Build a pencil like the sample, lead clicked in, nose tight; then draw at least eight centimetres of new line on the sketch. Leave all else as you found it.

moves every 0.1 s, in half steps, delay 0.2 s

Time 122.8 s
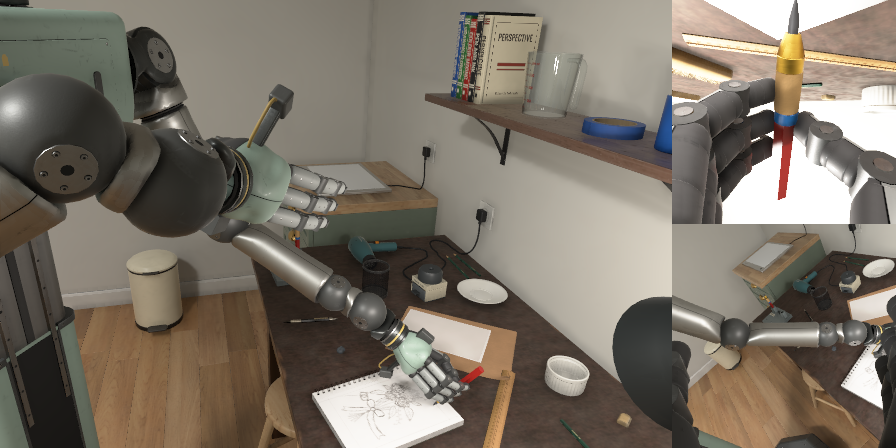C522 R484542387520525595588538472126t500425645i523574647m500574647r477574647e401555305 L565671446578558474531500595007t500514644i523488646m500489646r477489647e442600491

L499508503
L499508503
L498508501
L496496502
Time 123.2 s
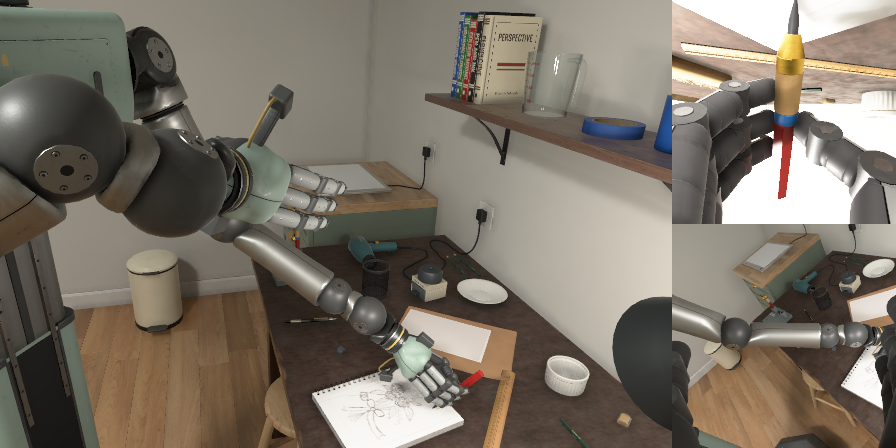C522 R484542387520525595588538472126t500425645i523574647m500574647r477574647e401555305 L565673446578558474531500595007t500514644i523488646m500489646r477489647e444600490

hold
hold
hold
hold
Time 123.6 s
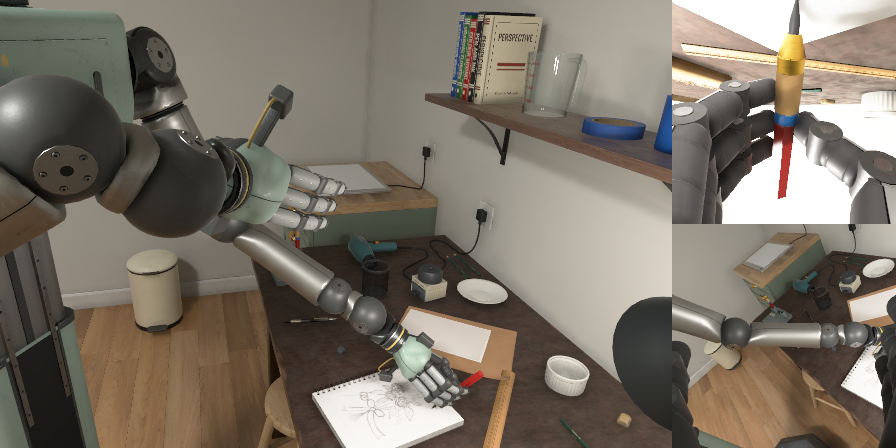C522 R484542387520525595588538472126t500425645i523574647m500574647r477574647e401555305 L565673446577558474531500595007t500514644i523488646m500489646r477489647e444600490

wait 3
L496500500
L487500495
L476500491
L467500487
L460500481
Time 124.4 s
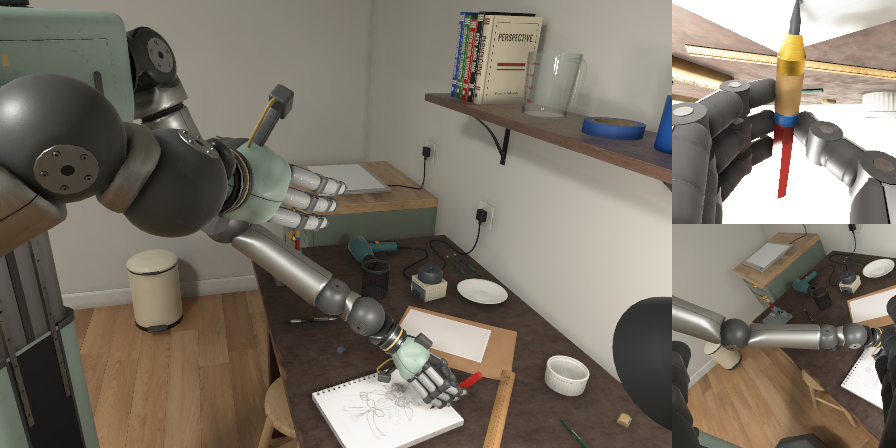C522 R484542387520525595588538472126t500425645i523574647m500574647r477574647e401555305 L563673445578558474531500595007t500514644i523488646m500489646r477489647e443600490

L460500481
L461500483
L461500483
L460500481499500498500
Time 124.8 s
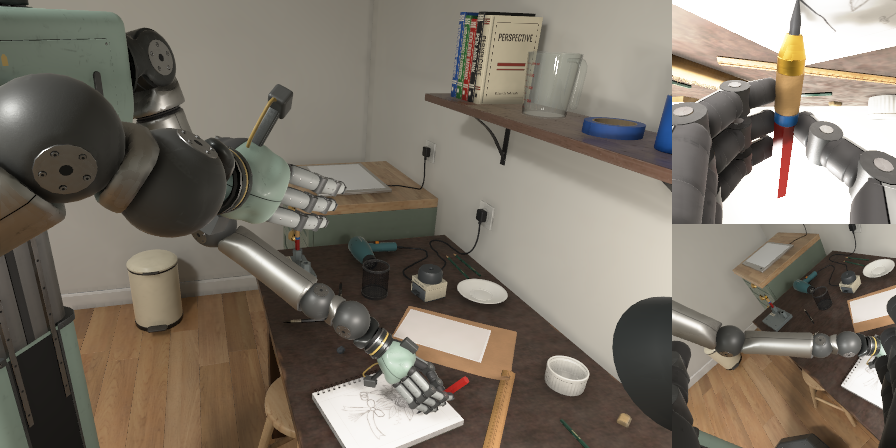C522 R484542387520525595588538472126t500425645i523574647m500574647r477574647e401555305 L555673441577558474532500595007t500514644i523488646m500489646r477489647e436603491

L457500480
L458500482
L459500484
L461500483
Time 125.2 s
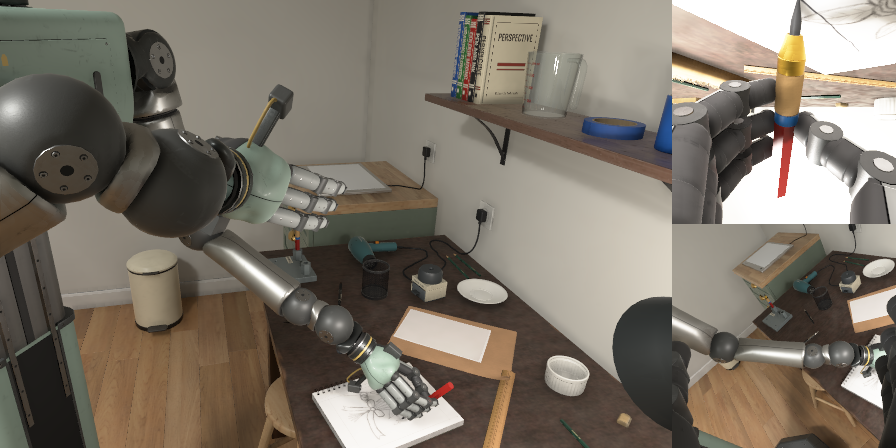C522 R484542387520525595588538472126t500425645i523574647m500574647r477574647e401555305 L547673436578557474532500595007t500514644i523488646m500489646r477489647e429605491

L460500481
L463500482
L466500485
L474500488
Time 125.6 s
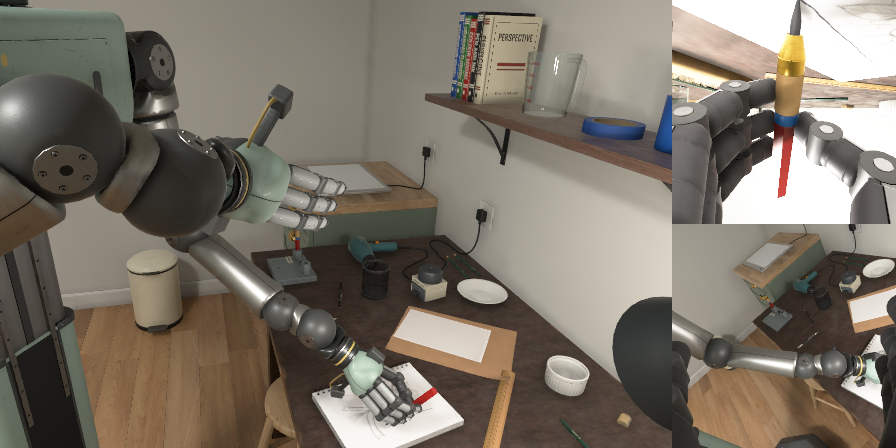C522 R484542387520525595588538472126t500425645i523574647m500574647r477574647e401555305 L538673432578557474531500595007t500514644i523488646m500489646r477489647e422607491

L487500495
hold
L499500503
hold
